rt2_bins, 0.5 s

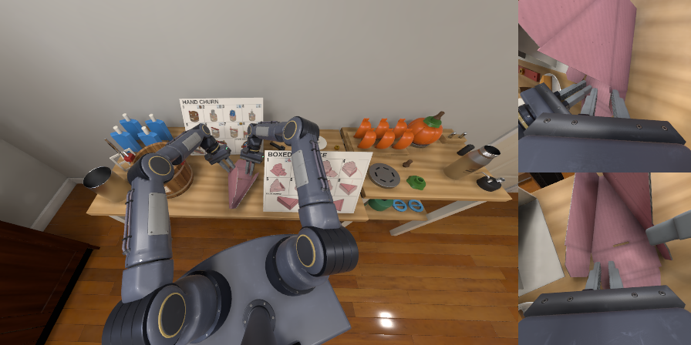R 539 -142 17, -41 34 -85, 64 77 0, 14. L 560 -55 68, -40 -40 -82, 17 85 -50, 26. Base. Camera 40 -24 779, 52 -18 -83, -33 -94 0

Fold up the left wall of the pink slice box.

0 128 128 128 128 128 128 223 107 141 146 146 89 118 211 128 128 128
